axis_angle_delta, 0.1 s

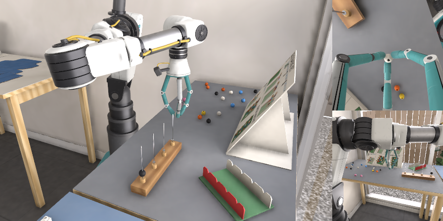R 321 -309 877, 0 0 -100, -26 97 0, 13, tips 0 -11 199, 12 7 199, -11 6 199. Base. Camera 421 -1143 1283, -15 89 -43, 99 16 0

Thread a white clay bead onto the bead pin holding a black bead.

position: -2.8 -5.6 3.2; rotation: -0.38 0.93 0.02 0.2; gripper: 0.0; thumb: 0.0 0.9 -0.3; index: -1.4 -0.9 -0.6; middle: 1.4 -0.6 -0.5
base: 0.0 0.0 0.0
